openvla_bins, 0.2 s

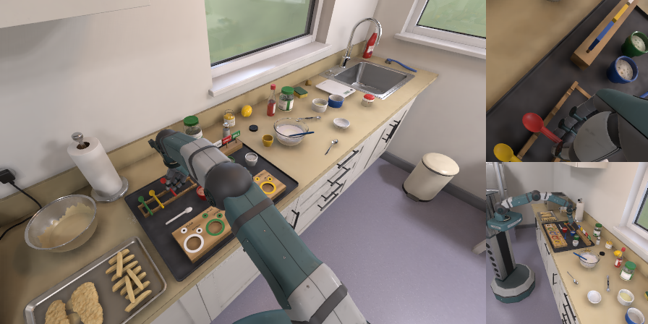R -281 98 895, -50 81 31, 60 6 80, 4, tips 15 37 125, 25 55 126, 7 57 125. Base. Head -2 44. Camera 752, 0 -71 -70

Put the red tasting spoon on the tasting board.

152 117 125 148 126 148 0 128 128 128 128 128 128 128 128 128 128 128 128 128 128
